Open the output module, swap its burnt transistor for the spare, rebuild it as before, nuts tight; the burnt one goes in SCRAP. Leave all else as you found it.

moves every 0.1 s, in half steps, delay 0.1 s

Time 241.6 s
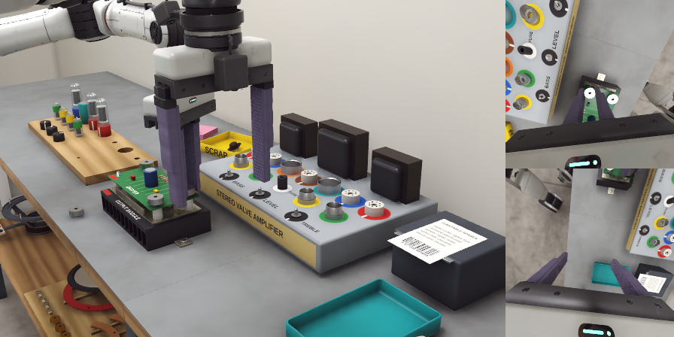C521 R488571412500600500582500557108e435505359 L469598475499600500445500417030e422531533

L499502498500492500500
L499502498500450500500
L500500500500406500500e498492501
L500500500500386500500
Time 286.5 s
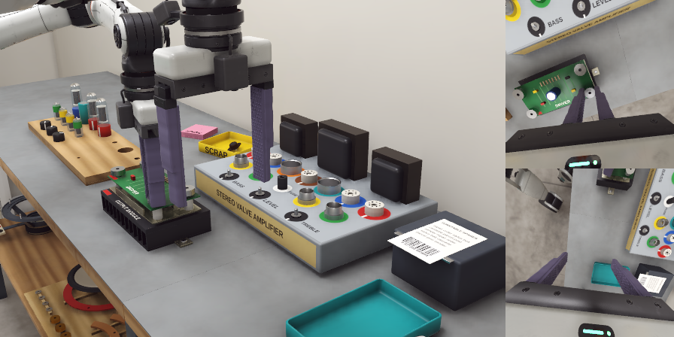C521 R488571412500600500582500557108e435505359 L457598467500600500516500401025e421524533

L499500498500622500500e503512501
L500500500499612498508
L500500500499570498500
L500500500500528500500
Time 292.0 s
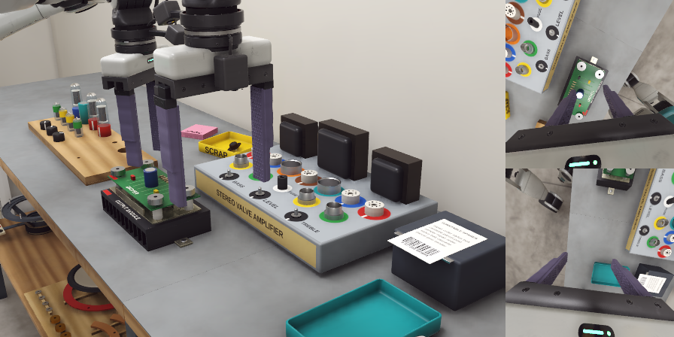C521 R488571412500600500582500557108e435505359 L448581478501600500461500408074e411516546

L405468515e460480534
L405470515499500503513e459482533
L405468515e460482530
L411470513e462482526
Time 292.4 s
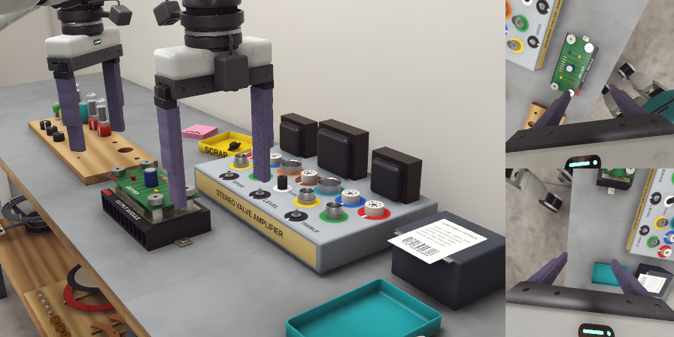C521 R488571412500600500582500557108e435505359 L428574481501600500461500408100e401512553

L444482509
hold
hold
hold
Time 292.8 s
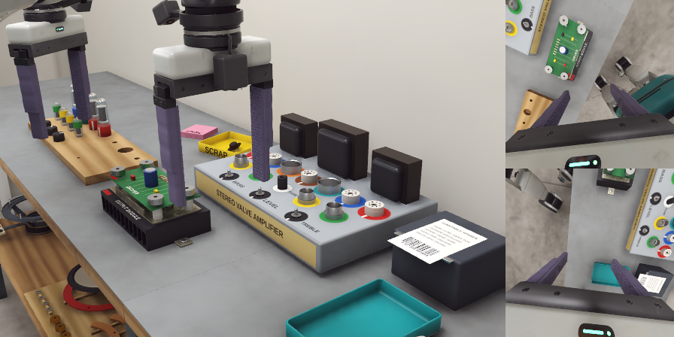C521 R488571412500600500582500557108e435505359 L418571483501600500461500408100e398511555

L537516484501466502500
L574530468501434502500
L590536463501424502500e545494448
L588536464500422500500e541494446
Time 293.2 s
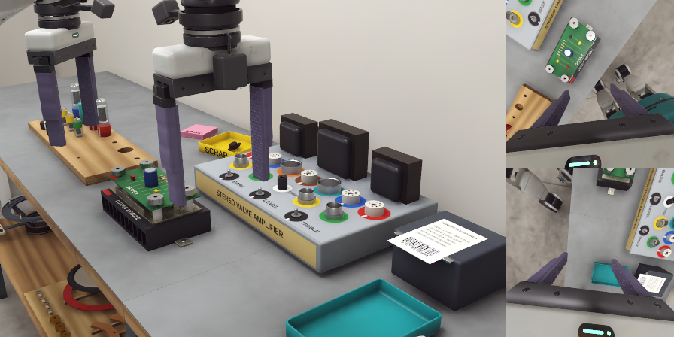C521 R488571412500600500582500557108e435505359 L428575478499600500491500400100e406510548

L588534464501420497500e541498446
L588536464501422497490e540502444
L586538465501420497500e538506443
L577542468499418498460e534510445
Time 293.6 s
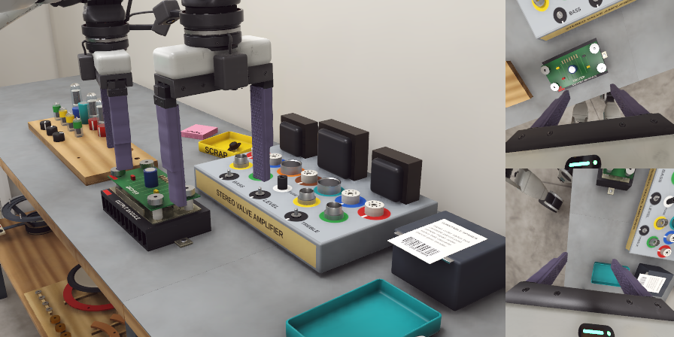C521 R488571412500600500582500557108e435505359 L447583471499600501548501412099e415511535

L551552480499418498460e524512463
L524558490501424497465e515512479
L510546496501452497500
L502530499
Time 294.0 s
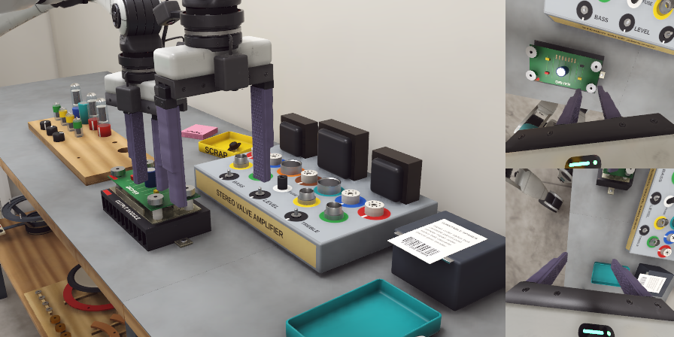C521 R488571412500600500582500557108e435505359 L456594467499600501588502452034e419514529

L500522500
L500518500500500500466
L500510500
L498508501500500500500
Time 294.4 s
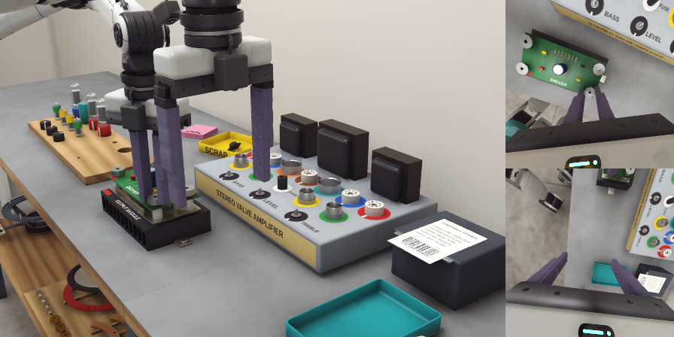C521 R488571412500600500582500557108e435505359 L457598467499600500589501455024e419515529

hold
hold
hold
L498508501500538500500
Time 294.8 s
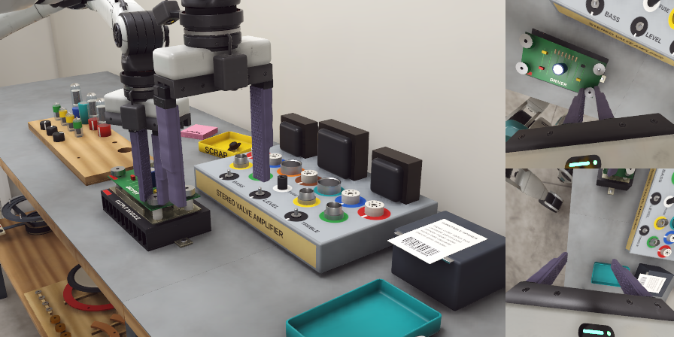C521 R488571412500600500582500557108e435505359 L457598467500600500590500455023e419515530

L498508501500576500500e505514504
L498508501499592503500e505516504
L498506501499594503500e505518504
L498506501500594500500
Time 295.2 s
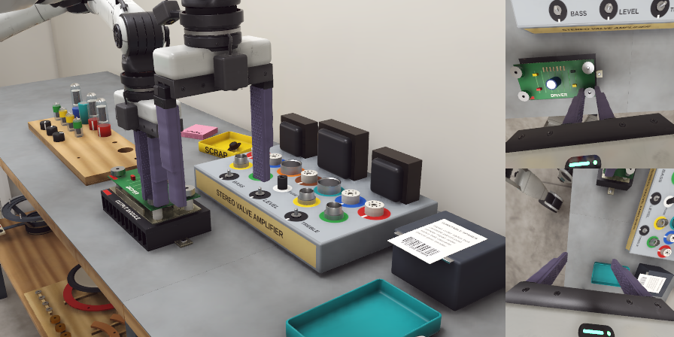C521 R488571412500600500582500557108e435505359 L457598467499600500549501413024e420518531

L498504501500592500500
L498504501500592500500e506516501
L498504501501594502500
L498504501498594501500e504514502
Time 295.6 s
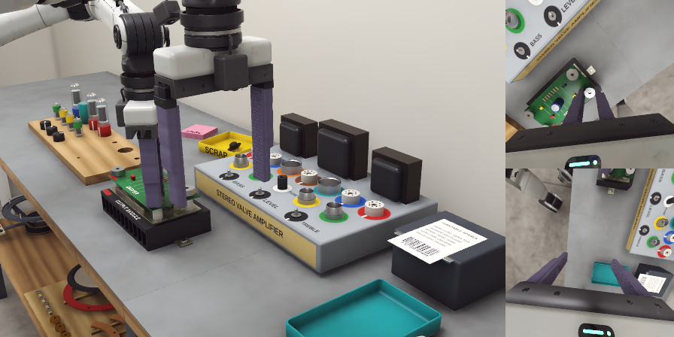C521 R488571412500600500582500557108e435505359 L457598467500600501485501401025e421522532

L500504500498588501500
L500502500500556500500
L500502500500522500500
hold
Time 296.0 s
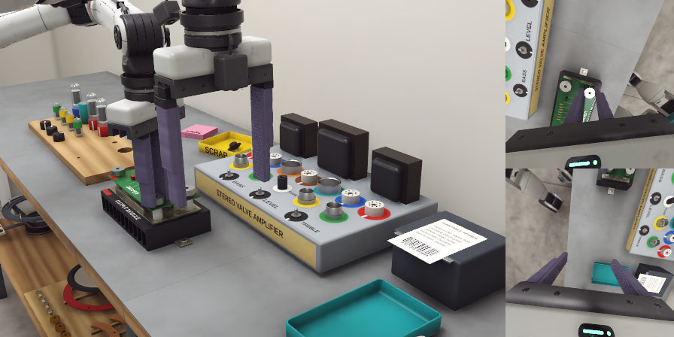C521 R488571412500600500582500557108e435505359 L457599467500600500447500415023e421523532

hold
L498502501500504500511
hold
hold
hold
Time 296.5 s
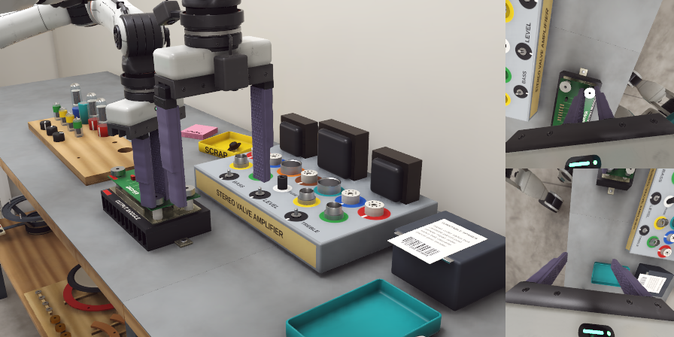C521 R488571412500600500582500557108e435505359 L456599467499600500446500416034e421524532

L500500500500494500500
L500500500500454500500
L500500500500412500500e499486494
L502498499500392500500
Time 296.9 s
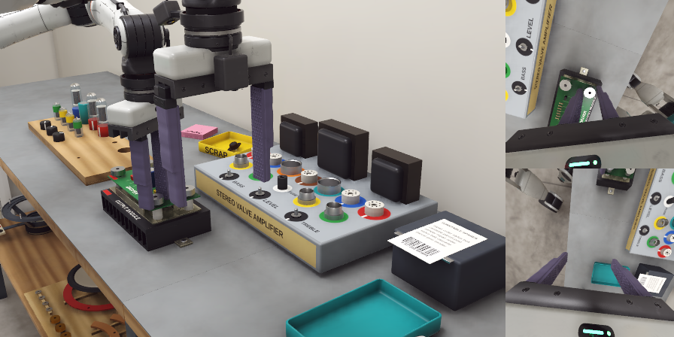C521 R488571412500600500582500557108e435505359 L456599467499600500467500405034e421522532

L502498499502390499500e496478490
L500500500503390501500
L500500500500388500500e496478493
L500500500500388500500
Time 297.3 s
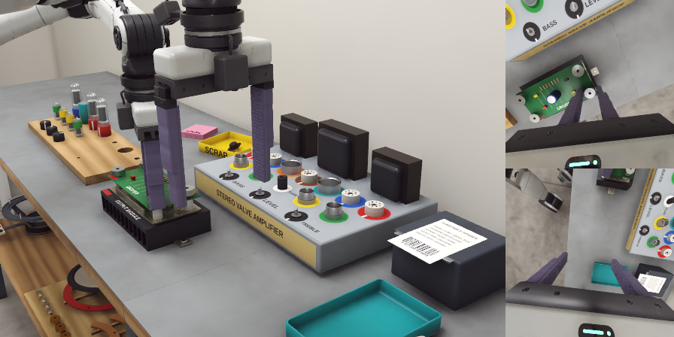C521 R488571412500600500582500557108e435505359 L457599467499600501548501412034e420518531

L497500499500390500500e495478492
L499500498502390499500
L500500500502388499500e494478490
L500500500500388500500
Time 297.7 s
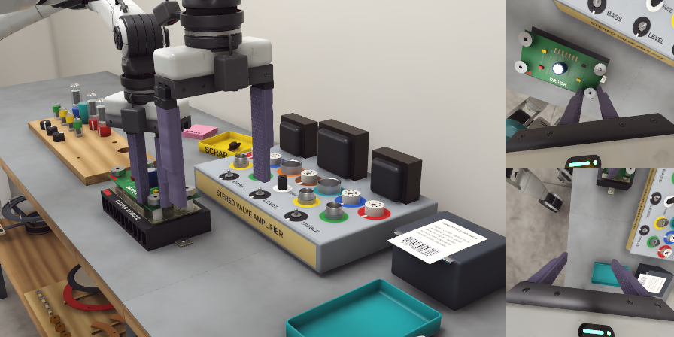C521 R488571412500600500582500557108e435506359 L456599467500600501597501477034e419513529

L500500500500390500500e494476487
L500500500500390500500
L500500500500388500500e493474485
L500500500500388500500
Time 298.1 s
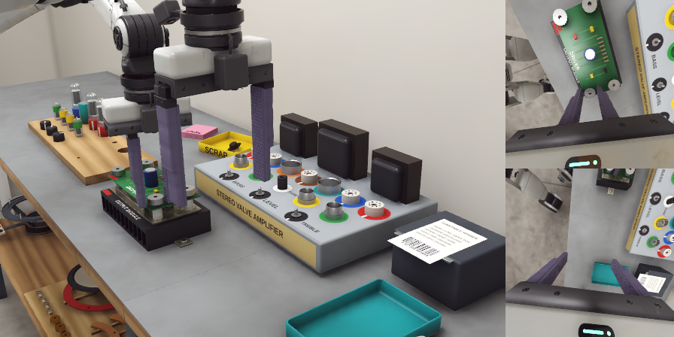C521 R488571412500600500582500557108e435505359 L456599467499600500582500557034e417508526

L500498500500390500500e490472480
L498500501501390502500
L500500500503388501500e491472478
L500500500502388499500
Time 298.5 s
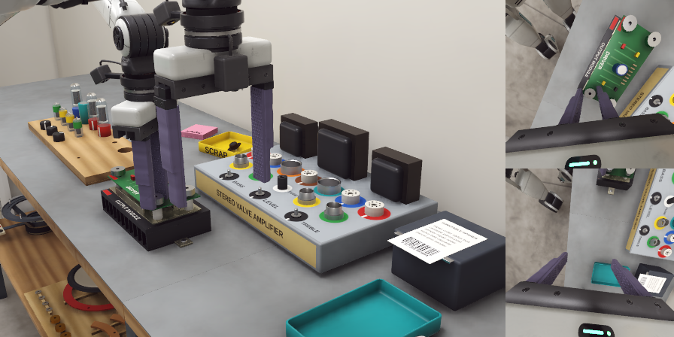C521 R488571412500600500582500557108e435505359 L456599467499600500513500599034e415502522

L500500500500398500466e496490493
L500500500500436500500
hold
L500500500
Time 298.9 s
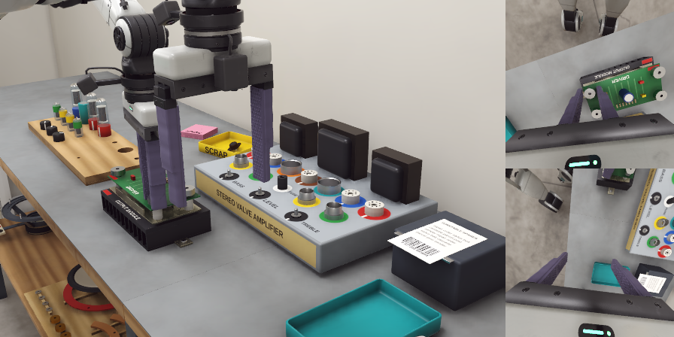C521 R488571412500600500582500557108e435505359 L457599467499600500454499589034e414501520

L500500500500500500500
hold
L500500500500508500500
L500500500500546500500
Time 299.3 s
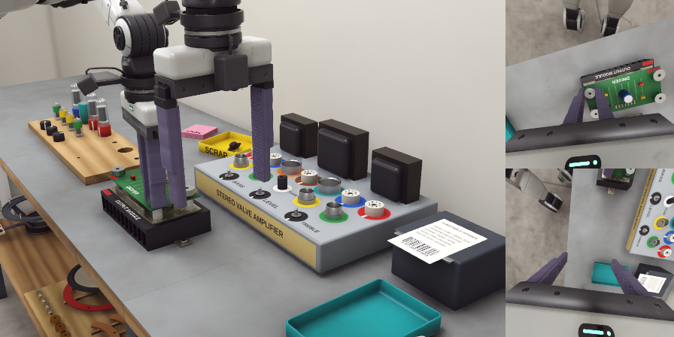C521 R488571412500600500582500557108e435505359 L457599467499600500455499589024e414501520

L500500500498588501500
L500500500498608501500e509528522
L500502500500614500500
L498502501500616500500e508526516
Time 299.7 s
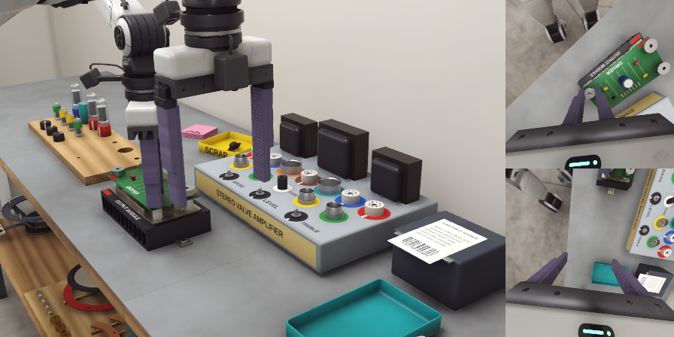C521 R488571412500600500582500557108e435505359 L457599467499600500516500599025e417507525

L500502500498614501500
L500500500498614501500e509526514
L500500500500614500500
L499500498500614500500e506522513
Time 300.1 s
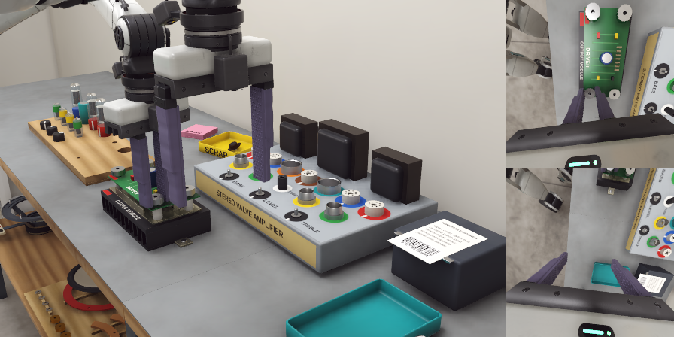C521 R488571412500600500582500557108e435505359 L457599467499600500584501554025e418512528

L499502498498614501500
L499502498498612501500e505520508
L500502500498614501500
L498500501498614501500e505522508
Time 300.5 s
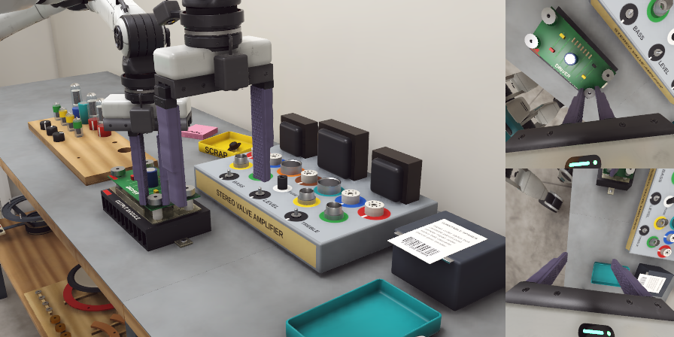C521 R488571412500600500582500557108e435505359 L457599467499600500596501473025e420517530

L498500501500612500500
L499500498500612500500e503516505
L497500499498614501500
L498500501498614501500e503516505
